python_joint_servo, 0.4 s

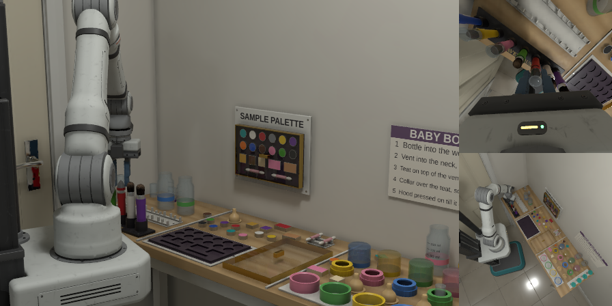R joints -60 23 117 0 40 3, 287 398 131, 0 0 -100, 84 -55 0, 24. Torso joints 527. Base. Camera -371 -1378 613, 48 85 -21, 87 -50 0
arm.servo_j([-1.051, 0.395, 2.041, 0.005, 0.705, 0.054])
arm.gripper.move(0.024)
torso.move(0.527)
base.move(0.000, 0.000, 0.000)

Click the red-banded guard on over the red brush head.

arm.servo_j([-1.050, 0.431, 2.048, 0.006, 0.663, 0.053])
arm.gripper.move(0.016)
